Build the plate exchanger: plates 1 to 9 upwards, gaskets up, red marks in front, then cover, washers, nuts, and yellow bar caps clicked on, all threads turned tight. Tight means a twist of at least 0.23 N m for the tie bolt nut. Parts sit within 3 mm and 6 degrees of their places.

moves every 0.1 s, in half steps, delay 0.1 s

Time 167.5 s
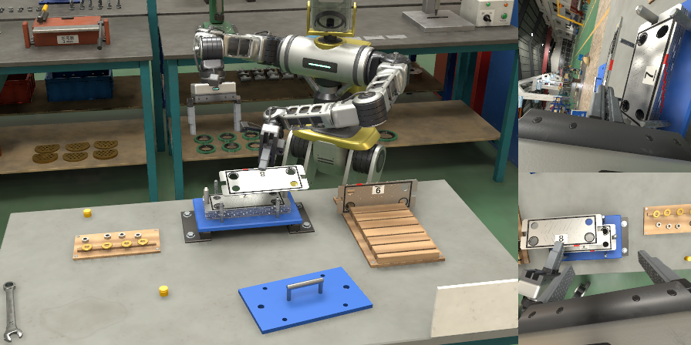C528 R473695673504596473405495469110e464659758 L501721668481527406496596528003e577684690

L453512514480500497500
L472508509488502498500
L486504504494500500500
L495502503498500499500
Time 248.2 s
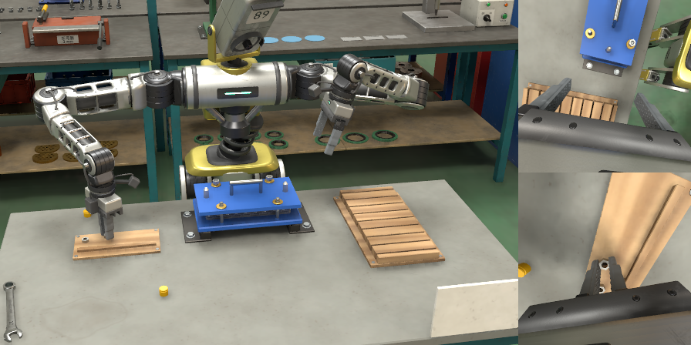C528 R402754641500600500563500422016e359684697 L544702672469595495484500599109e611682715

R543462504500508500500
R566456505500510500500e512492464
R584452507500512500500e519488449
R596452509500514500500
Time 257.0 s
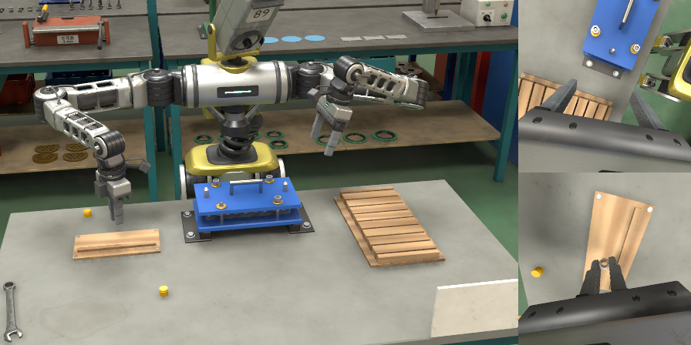C528 R415740639500600500570500428016e363681689 L541704670473596495459493591069e609681711

R606466510500408500500 L460534470525410489460
R606466510500408500500 L454538468522408491460
R606466510500408500500e556478426 L450540466520408490490e461494432
R608468511501410498500 L450540466518406489500
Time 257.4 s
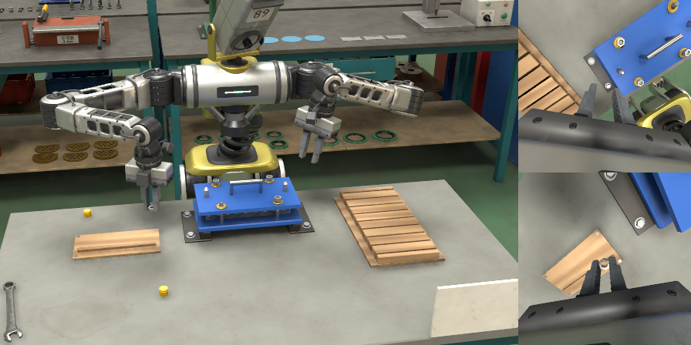C528 R435733641500600500598500480016e370680677 L533711664482598497416486552026e604682700

R606472510501410498500 L450538466515406488500
R608478511501408498500 L450538466512406489500
R608486511500408500500 L452540467508406488500
R604492509500412500500e592488444 L455540470506408487500
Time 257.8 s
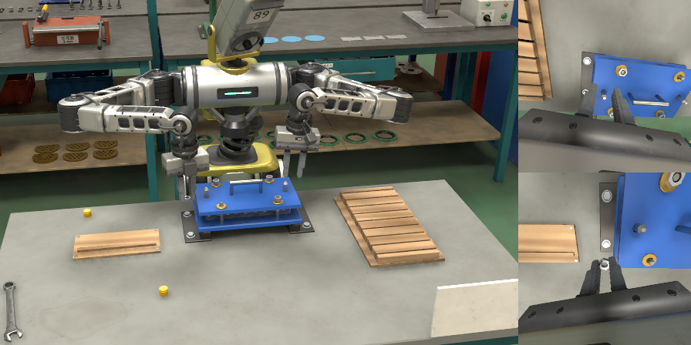C528 R458728644500600500589500546016e385677662 L522720657492600499401492485026e593681686

R590500509500424500500 L462534475505420491500
R570504506501440498500 L469528479503438492500
R545506504501466498500 L481522487501464496500
R522504503 L489514494
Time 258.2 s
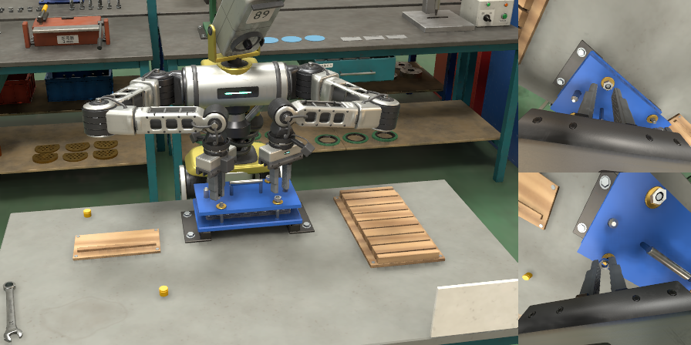C528 R475728645500600500555500584016e403675652 L514727652500600500422500437026e583682677

R508502501
hold
hold
hold
R497506501 L500504500
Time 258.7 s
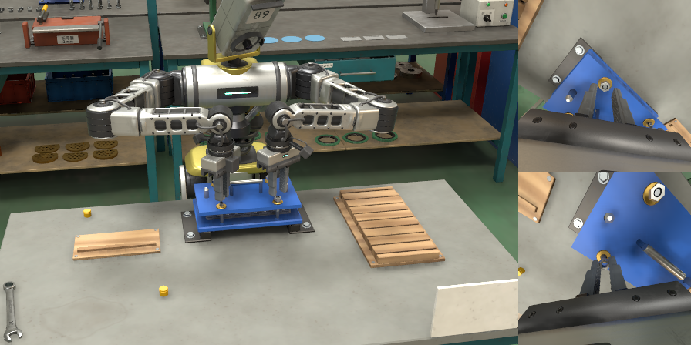C528 R477728646500600500553500585016e405676651 L514728652500600500424500435026e581683676

R497512501 L500510500
R498516499 L501516498
R498518499 L501520498
R500516500 L500518500
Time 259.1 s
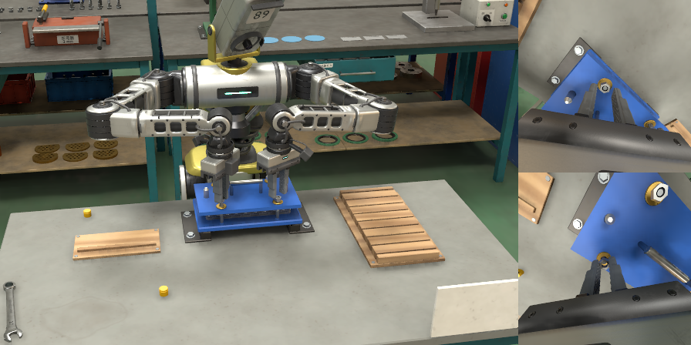C528 R477731646500600500553500584016e405677651 L514730651500600500423500436026e581684676

R499512502 L502512501
R499504502 L502506501
L500502500498500499500
hold
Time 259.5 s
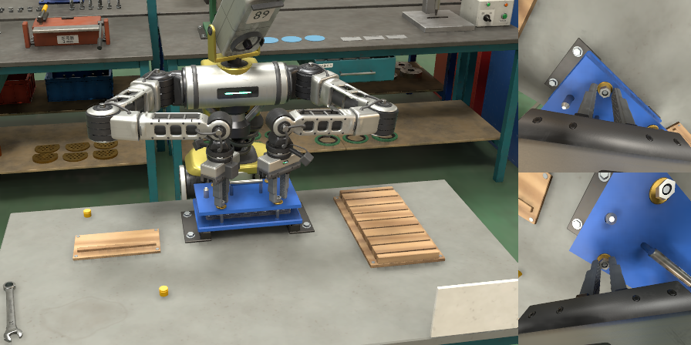C528 R477733645500600500554500584016e405678651 L514733651500600500423500436026e582685676

hold
hold
L500500500500500500474
hold
hold
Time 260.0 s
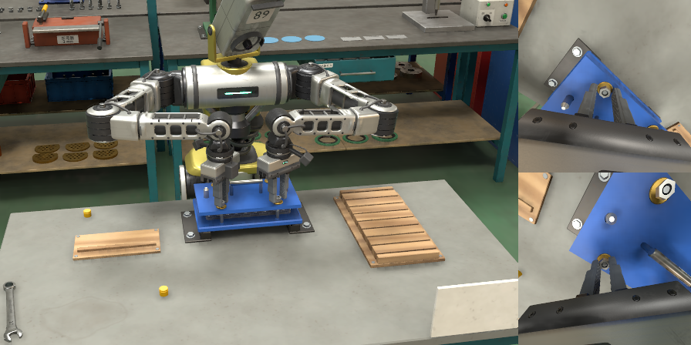C528 R477733645500600500554500584016e405678651 L514733651500600499423500436021e582685676

hold
R499500502500524500500 L500500500500526500500
R499500502500568500500 L500500500501570498500e502496501
R499500502500602500500 L500500500501602498500
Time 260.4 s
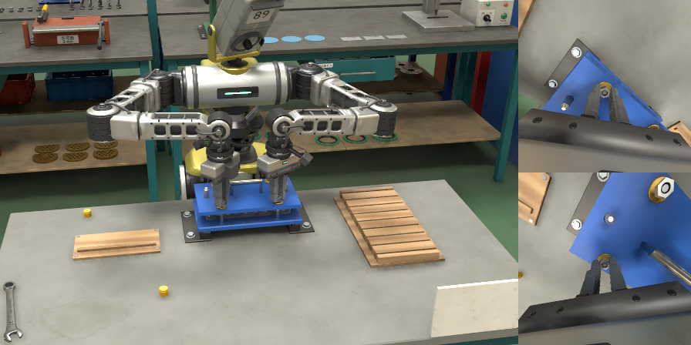C528 R477733645500600500559500581016e405678651 L514733651500600499419499441016e582685676

R499500502500614500500 L500500500500612500500
R499500502500614500500 L502500501500614500500
R499500502500614500500e502494501 L501500503500614500500
R499500502500614500500 L502500501500614500500e502496501
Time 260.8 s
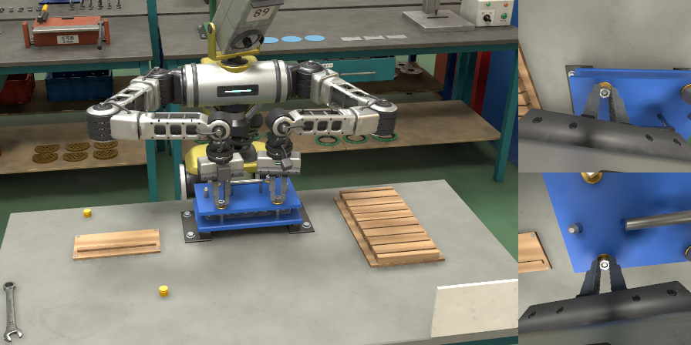C528 R477733645500600500600500506016e405677651 L514733651499600500403500525016e582685676

R499500502500614500500 L502500501500614500500
R499500502500614500500 L502500501500614500500
R501500503500614500500 L502500501500614500500
R501500503500614500500e500496500 L502500501500614500500
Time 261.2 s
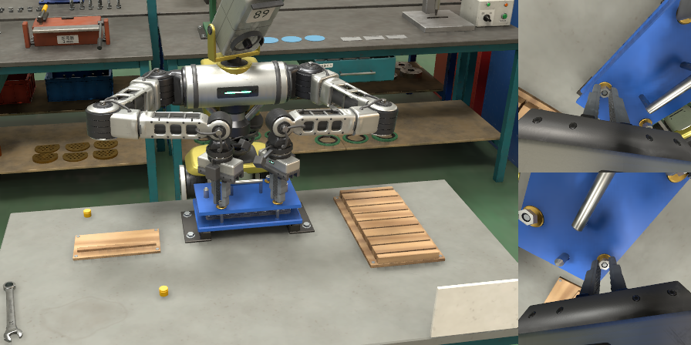C528 R477733645500600500578500438016e405677651 L514733651499600500445500583016e582685676

R501500503500614500500 L502500501500614500500
R501500503500614500500 L502500501498614499500e502494501
R501500503500614500500e497490501 L502500501498614499500
R501500503500614500500 L502500501500614500500
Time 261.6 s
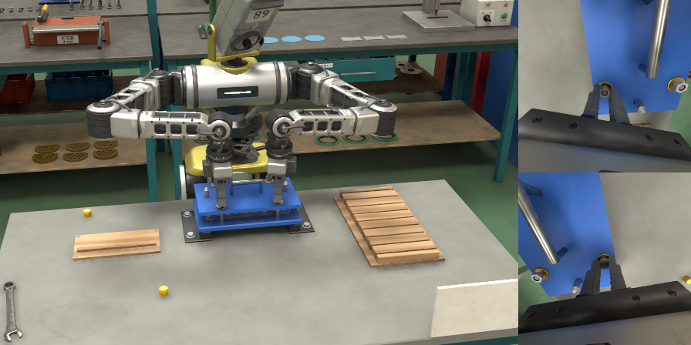C528 R477733645500600500495500400016e405675651 L514733651500600500535500594016e582684676

R501500503500616500500 L502500501500614500500
R501500503501616498500 L502500501500616500500e500494500
R501500503500614500500 L502500501500616500500
R501500503500614500500 L502500501500614500500
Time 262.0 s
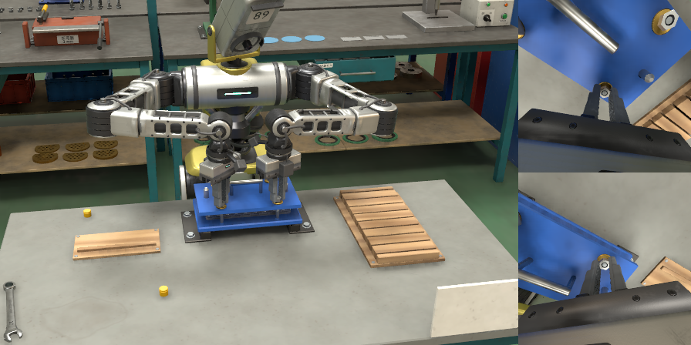C528 R477733645500600500422500437016e405675651 L514733651500600501593500536016e581684676

R501500503500614500500e497490501 L502500501500614500500
R499500502500588500500 L500500500500590500500
R499500502500544500500 L500500500500544500500
R499500502500512500510 L500500500500512500510
